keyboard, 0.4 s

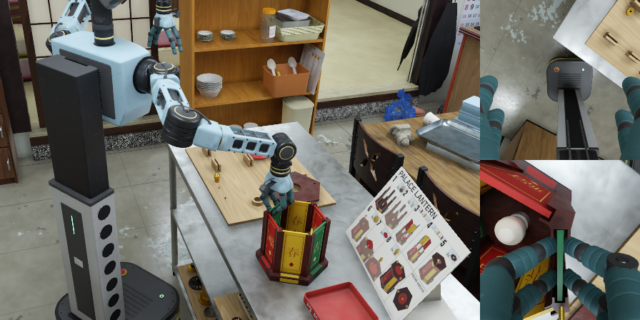R 157 953 1303, 0 100 1, -78 -1 62, 0, tips 19 -7 130, 19 8 130, -19 7 131, -19 -8 130. L -267 684 1991, 0 100 0, 82 0 -57, 112, tips 19 66 131, 19 -66 131, -19 -66 131, -19 66 131. Base. Camera 1126, 2 52 86, 100 -5 0

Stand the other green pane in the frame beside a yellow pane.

R> z11 thumb 0 -15 5 index 0 22 9 middle 0 22 9 ring 0 -22 10
